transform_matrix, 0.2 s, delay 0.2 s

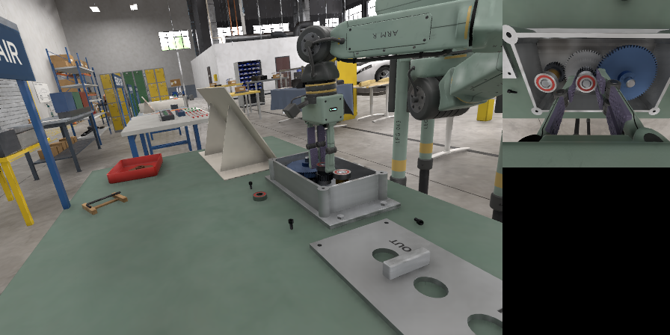R 566 -117 939, 0 0 -100, -37 -93 0, 33. Base. Camera 1070 247 1139, -60 -74 -30, -75 65 -12
matrix: 0.927 -0.374 0.002 0.566 -0.374 -0.927 -0.004 -0.117 0.003 0.004 -1.000 0.939; gripper: 0.033
base: 0.000 0.000 0.000

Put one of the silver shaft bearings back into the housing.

matrix: 0.928 -0.373 0.001 0.566 -0.373 -0.928 -0.004 -0.117 0.002 0.003 -1.000 0.940; gripper: 0.050
